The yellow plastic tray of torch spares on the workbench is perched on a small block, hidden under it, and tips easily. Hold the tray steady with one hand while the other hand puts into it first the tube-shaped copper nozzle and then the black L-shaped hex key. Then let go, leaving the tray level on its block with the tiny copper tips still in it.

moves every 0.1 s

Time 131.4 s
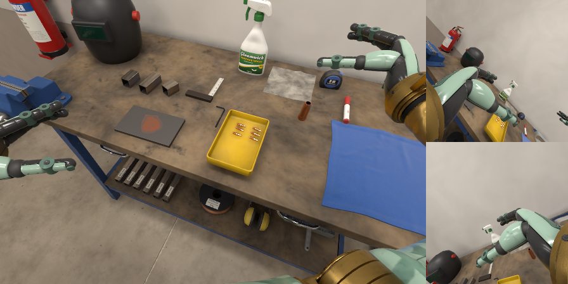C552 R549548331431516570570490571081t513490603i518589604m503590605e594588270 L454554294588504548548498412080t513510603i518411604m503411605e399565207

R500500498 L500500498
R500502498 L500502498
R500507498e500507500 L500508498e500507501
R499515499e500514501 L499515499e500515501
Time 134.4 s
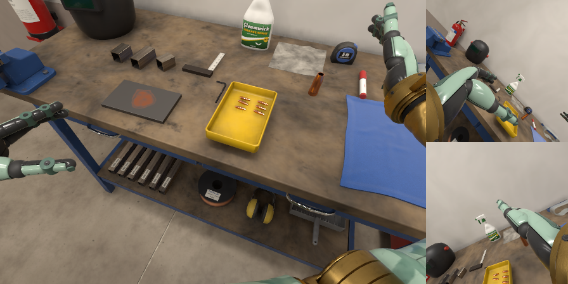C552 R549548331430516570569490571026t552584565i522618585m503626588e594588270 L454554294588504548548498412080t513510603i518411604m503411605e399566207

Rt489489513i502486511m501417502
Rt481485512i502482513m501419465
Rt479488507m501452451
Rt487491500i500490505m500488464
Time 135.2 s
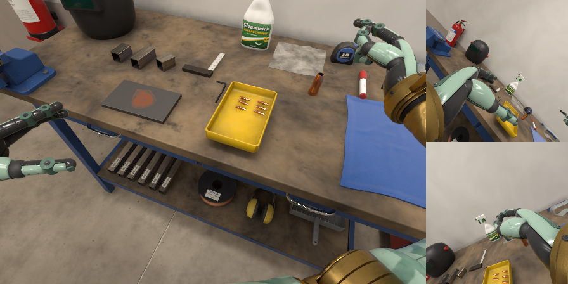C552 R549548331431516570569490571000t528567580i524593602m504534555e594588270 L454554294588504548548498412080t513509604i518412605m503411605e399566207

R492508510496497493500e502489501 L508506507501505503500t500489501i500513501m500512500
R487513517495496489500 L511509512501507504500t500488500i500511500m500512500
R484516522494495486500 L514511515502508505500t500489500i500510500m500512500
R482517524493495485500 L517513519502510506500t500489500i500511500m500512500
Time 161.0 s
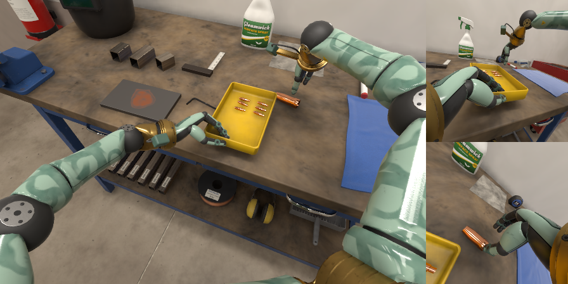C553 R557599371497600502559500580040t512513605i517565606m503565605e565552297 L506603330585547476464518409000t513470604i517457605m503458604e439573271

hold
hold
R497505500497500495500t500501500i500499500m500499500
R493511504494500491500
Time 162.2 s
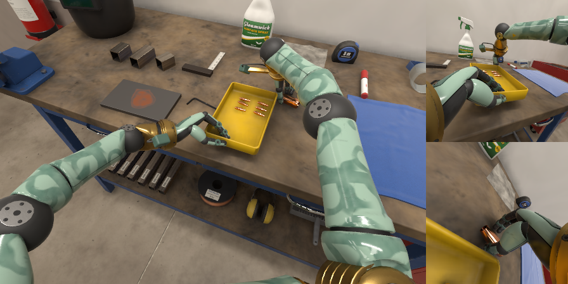C553 R552613376519597486559500581034t513516604i517562605m503562605e544565307 L506603330585547476464518409000t513470604i517457605m503458604e439573271

R499503496t500503500i500497500
Rt500499500i501500500m500501500
Rt500499500m500499500
Rt500504500i500495500m500496500 Lt499494498
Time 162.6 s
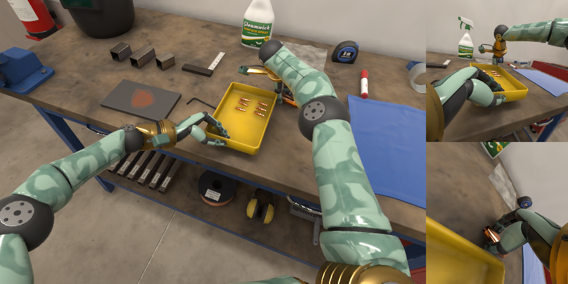C552 R552613377519597486559500581031t513517604i518560605m503561605e542566308 L506603330585547476464518409000t513470604i517457605m503458604e439573271

Ri500495500
Rt500505500i500495500m500495500
Rt500504500i500494500m500495500
Rt500504500i500495500m500495500
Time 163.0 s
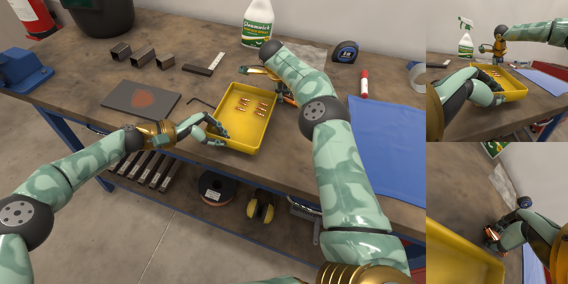C552 R552613377519597486559500581020t513522605i518554606m503555605e542566308 L506603330585547476464518409000t512470604i517457605m503458604e439573271

Rt500499500i500494500m500495500
Rt500502499i500497499m500499499
R500500494t500508498i500496498
Rt501513497i499495498m500499499
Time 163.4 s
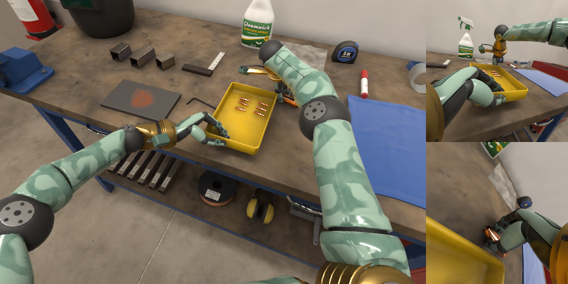C552 R552613377519597486559500581019t513522604i518552605m503554605e543566308 L506603330585547476464518409000t512470604i517457605m503458604e439573271

Ri499494498m500498499
Rm500496499
Ri500493498
hold
hold
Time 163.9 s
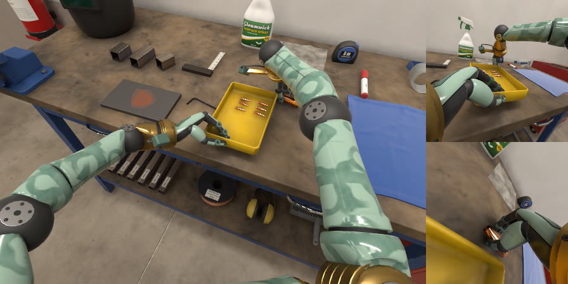C553 R552613377519597486559500581017t513524604i518552605m503554605e543566308 L506603330585547476464518409000t512470604i517457605m503458604e439573271

hold
R501494493
R503487492
R506480490501500502500t501507498i500495499m500498499
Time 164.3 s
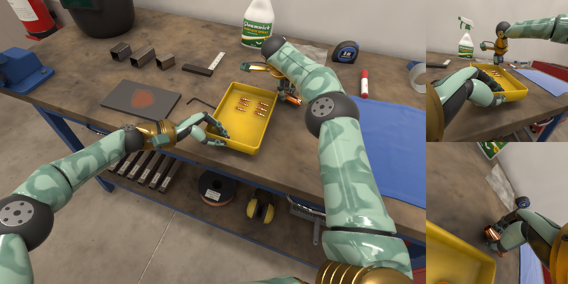C553 R553610376518597486559500581017t513524604i518552605m503554605e544564307 L506603330585547476464518409000t512470604i517457605m503458604e439573271

R507474489502499504500
R507473489504498508500
R504474489506498512500m500497499
R499476488508498515500t501509498i499494498
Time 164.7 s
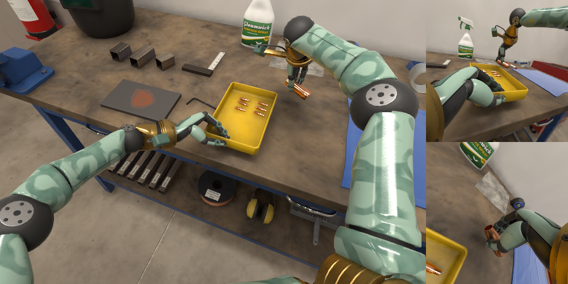C553 R555600373507599492557502582018t513524604i518553606m503554605e556554302 L506603330585547476464518409000t512470604i517457605m503458604e439573271

R494477488508497516500t501510498i499493498
R489478489508497516500m500497499
R486480490508497516500 Lt501494498
R483483489508497516500
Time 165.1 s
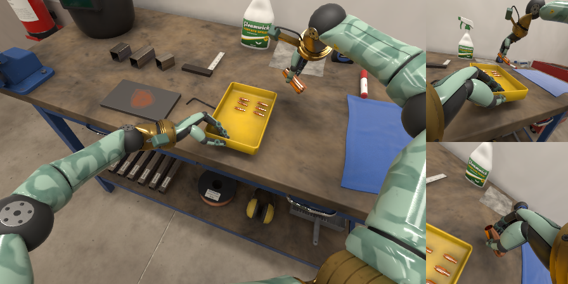C552 R549590370480598507552505585017t513524604i518553606m503554605e567550295 L506603330585547476464518409000t512470604i517457605m503458604e439573271

R482485488508497516500
R481487488508497516500
R480489489507497516500
R479490489507497516500
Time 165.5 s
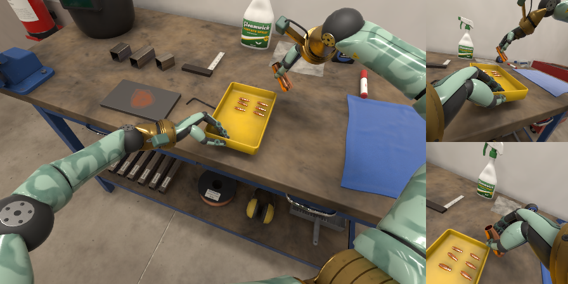C552 R540584366457589517547506588017t513524604i518553606m503554605e575552290 L506603330585547476464518409000t513470604i517457605m503458604e439573271

R478491488508496516500
R477493488508496517500
R477495488508497517500
R478496488508497516500
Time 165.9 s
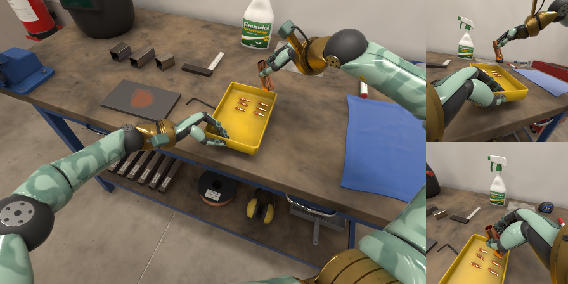C552 R529581362436573525541505591017t513524604i518553606m503554605e581557286 L506603330585547476464518409000t513470604i517457605m503458604e439573271

R477496488508497516500
R477498488508497516500
R476501488508496516500
R477504488508496516500
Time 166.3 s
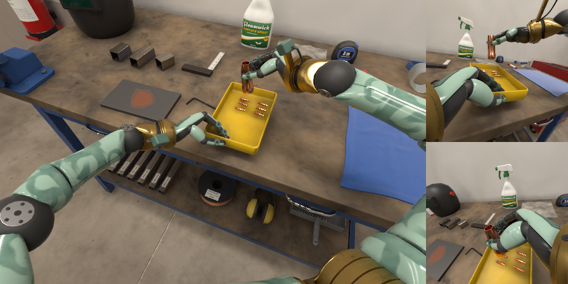C552 R519580359419552529535503593017t513524604i518553606m503554605e585563285 L506603330585547476464518409000t513470604i517457605m503458604e439573272

R477507489508497516500
R478511489507497515500
R480514490506497513500
R486515492504498509500
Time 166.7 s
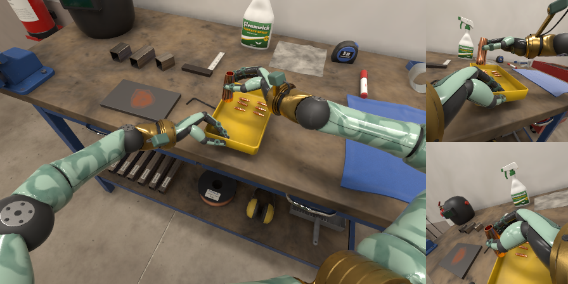C552 R510584355410531530531500595017t513524604i518553606m503554605e585568286 L506603330585547476464518409000t513470604i517457605m503458604e439573272

R493516495
R498510497500499501500
hold
hold
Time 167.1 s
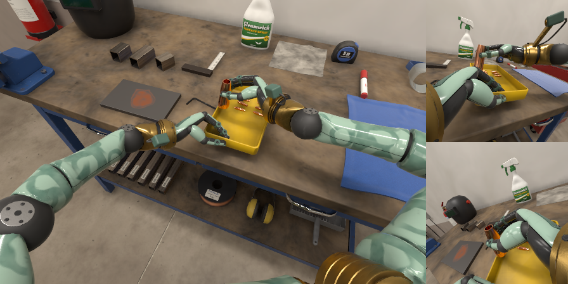C552 R509588354409529529530500595017t513524604i518553606m503554605e585570287 L506603330585547476464518409000t513470604i517457605m503458604e439573272

hold
hold
Rt500510497i500492497m501497499
R500498499
hold
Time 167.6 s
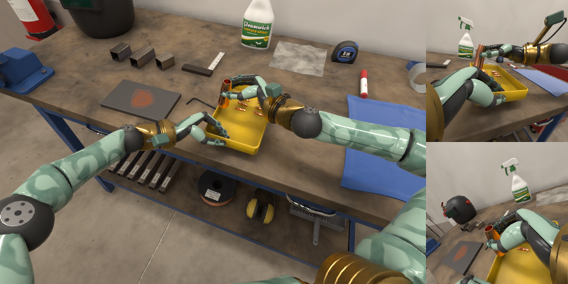C552 R509588355409529529530500595017t512524604i518552605m504554605e585570287 L506603330585547476464518409000t513470604i517457605m503458604e439573272

R499499499
hold
hold
R501502496499500496500
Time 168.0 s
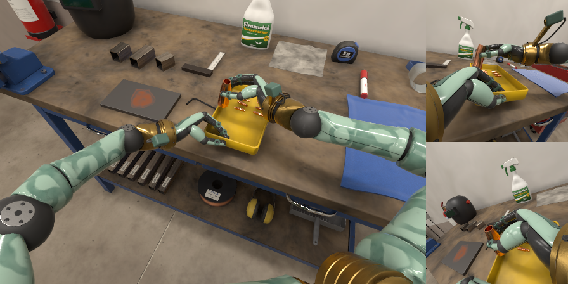C552 R508588355409529529530500595017t512524604i518551605m504554605e585570287 L506603330585547476464518409000t513470604i517457605m503458604e439573272

R503506495498500492500
R502509496498500493500t503511497i499494498
R500512498499500496500
R499512498500500498500
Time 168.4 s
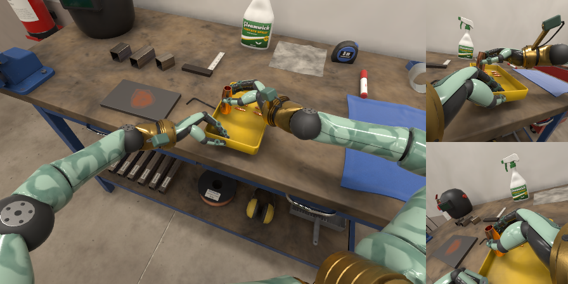C552 R509593354412538528530500595017t513524604i518552605m504554605e585569287 L506603330585547476464518409000t513470604i517457605m503458604e439573272

R499509498500500499500
R500506498
R500504498t501508498i500495498m500498499
R500503498t500503500i500498500m500499500
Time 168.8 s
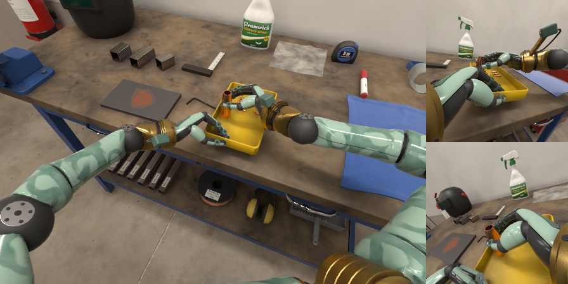C552 R509596354412539528530500595017t513524604i518552605m504554605e585570287 L506603330585547476464518409000t513470604i517457605m503458604e439573272

Rt500499500i500501500m500501500
Rt500498500i500502500m500502500
Rt500497500i500503500m500504500
Rt500496500i500504500m500505500
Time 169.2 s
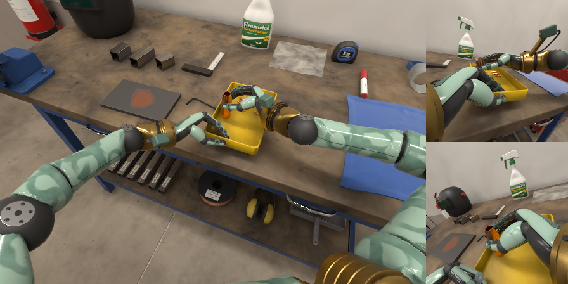C552 R509596354412539528530500595023t513521604i518555605m504557605e585570287 L506603330585547476464518409000t513470604i517457605m503458604e439573272

Rt500492500i500510500m500508500
hold
Rt500496500
Rm500502500
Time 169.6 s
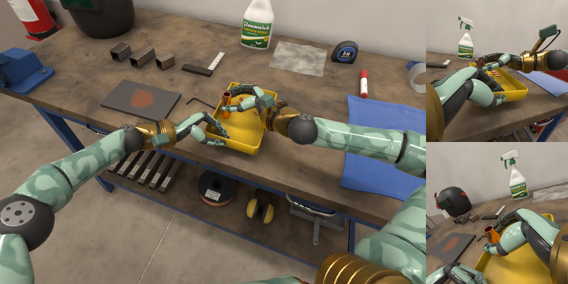C552 R509596354412539528530500595038t512514604i518564605m504564605e585570287 L506603330585547476464518409000t513470604i517457605m503458604e439573272

R502497498
R505494497
R508490496500500499500
R510486495
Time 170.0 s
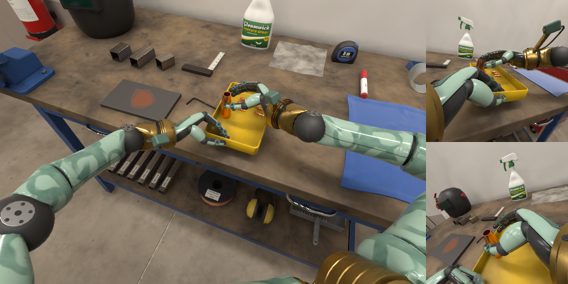C552 R512593353412539528530500595038t512514604i518565605m504565605e586571285 L506603330585547476464518409000t513470604i517457605m503458604e439573272

R511485495499501498500
R510486495498502496500
R506490495
hold
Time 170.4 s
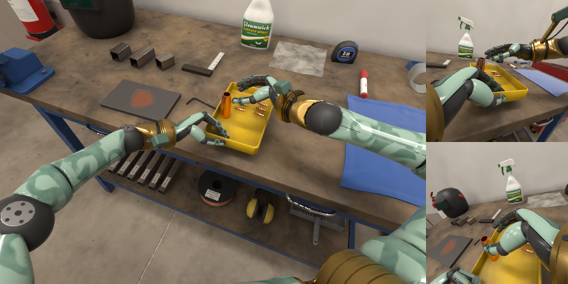C552 R516588352414543529532501595038t512514604i518565605m504565605e588571282 L506603330585547476464518409000t513470604i517457605m503458604e439573272

R500499498500500499500
hold
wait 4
Rt500496501i499505501m500494498
Rt500488501i497514501m500482487
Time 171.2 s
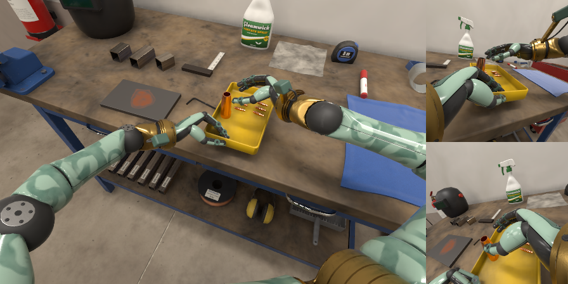C552 R516588352415544528532501595039t512513605i518566606m504563605e588571282 L506603330585547476464518409000t513470604i517457605m503458604e439573272

Rt500481500i496520500m501474471
Rt501480498i496518497m501480464
Rm501491472
Rt500494498m501498489
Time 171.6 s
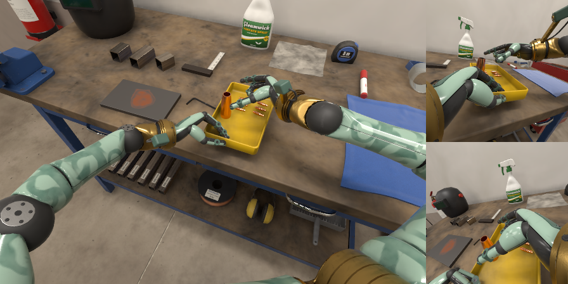C552 R516588352415544528532501595058t513492604i513587604m505537568e588571282 L506603330585547476464518409000t513470604i517457605m503458604e439573272

Rm500499495
Rm500500498
Rt500499500
R499499499t500504501i500497501m500500499
